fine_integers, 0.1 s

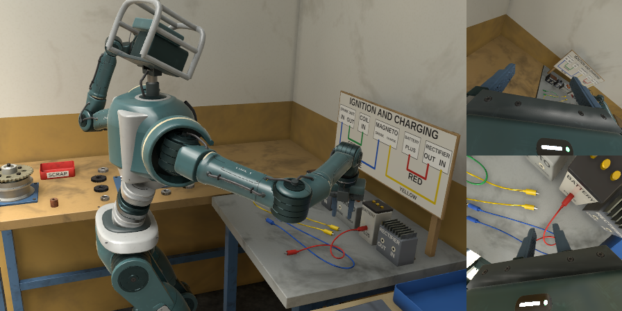R 535 -258 111, 15 20 -97, 79 -62 0, 34. L 172 416 463, 96 -5 -29, 7 -91 41, 110. Base. Camera -214 -1315 732, 33 88 -34, 94 -34 3
53465,-25764,11059,-27054,-13179,-3466,3363,17235,41555,46296,22661,4486,16596,11000,0,0,0

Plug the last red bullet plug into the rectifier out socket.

51444,-25843,11354,-24793,-16396,-3404,3363,17243,41556,46294,22664,4488,16595,11000,5,-1,2
